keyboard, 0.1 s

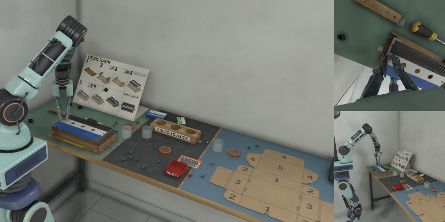R -440 873 1572, 0 100 0, 96 0 27, 17. Base. Camera 962, 4 45 89, 100 -9 0

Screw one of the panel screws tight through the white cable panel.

> e4 x17
